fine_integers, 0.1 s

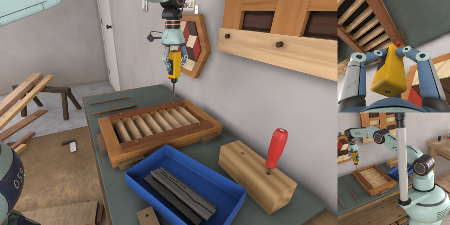R 637 239 997, 0 -4 -100, 87 49 -2, 32, tips 0 -26 145, 19 1 141, -13 23 142. Base. Camera 268 -468 1207, 39 79 -47, 90 -44 0
63672,23886,99670,15756,26934,-535,3181,0,-2650,14522,1865,91,14139,-1252,2341,14243,0,0,0

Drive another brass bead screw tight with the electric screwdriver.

63687,23896,99018,15748,26933,-542,1687,0,-188,13274,-537,-416,12834,648,-273,12730,2,-2,0
